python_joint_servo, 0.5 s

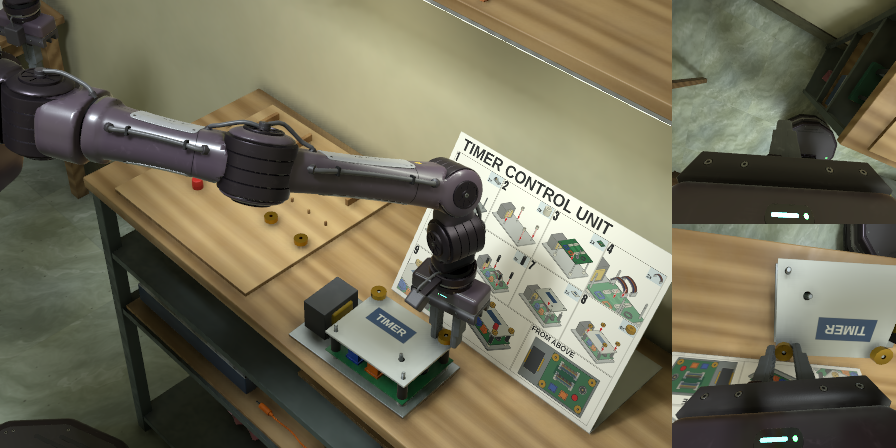R joints 76 83 -106 44 -66 20 -115, 302 -737 86, 1 0 -100, 15 99 0, 24. L joints 97 38 -115 80 -71 9 132, 553 248 135, 0 0 -100, 0 -100 0, 0. Torso joints 765. Base. Camera -771 -1091 1307, 67 34 -66, 45 -89 0
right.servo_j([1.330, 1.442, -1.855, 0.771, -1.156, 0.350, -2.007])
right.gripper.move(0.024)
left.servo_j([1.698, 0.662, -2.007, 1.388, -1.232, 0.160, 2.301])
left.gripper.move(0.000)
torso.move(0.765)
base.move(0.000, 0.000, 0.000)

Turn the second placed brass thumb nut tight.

right.servo_j([1.199, 1.433, -1.680, 0.741, -1.196, 0.317, -0.960])
right.gripper.move(0.000)
left.servo_j([1.699, 0.663, -2.007, 1.389, -1.232, 0.161, 2.300])
